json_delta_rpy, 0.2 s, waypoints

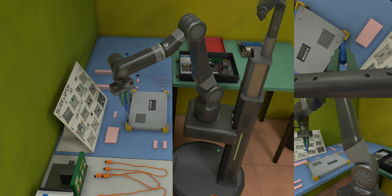R 466 252 175, -14 5 -99, 68 73 -6, 13. Base. Camera 95 1314 1151, 18 -74 -65, -97 -24 0

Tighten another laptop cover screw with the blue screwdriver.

{"arm": {"position": {"x": 0.6, "y": 1.9, "z": 0.2}, "rotation": {"roll": 3.5, "pitch": -1.9, "yaw": 26.0}, "grip": 0.04}, "base": {"forward": -0.2, "left": 0.1, "turn_left": 0.0}}
